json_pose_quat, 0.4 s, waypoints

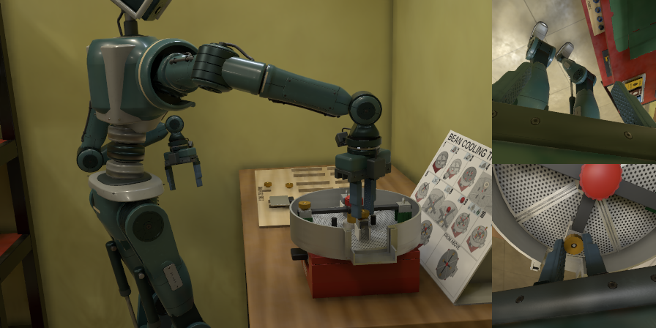R 219 -718 177, -1 1 -100, 100 3 -1, 24. L 227 156 37, 0 -24 -97, 44 -87 22, 110. Base. Camera -527 -1516 549, 50 83 -24, 85 -52 -5
{"right": {"position": [0.219, -0.718, 0.177], "rotation": [0.005, -0.696, -0.718, -0.001], "gripper": 0.024}, "left": {"position": [0.227, 0.156, 0.037], "rotation": [0.117, 0.967, 0.223, -0.026], "gripper": 0.110}, "base": [0.000, 0.000, 0.000]}

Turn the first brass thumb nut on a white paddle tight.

{"right": {"position": [0.219, -0.718, 0.176], "rotation": [0.004, -0.951, -0.308, 0.004], "gripper": 0.014}, "left": {"rotation": [0.117, 0.967, 0.223, -0.023]}}
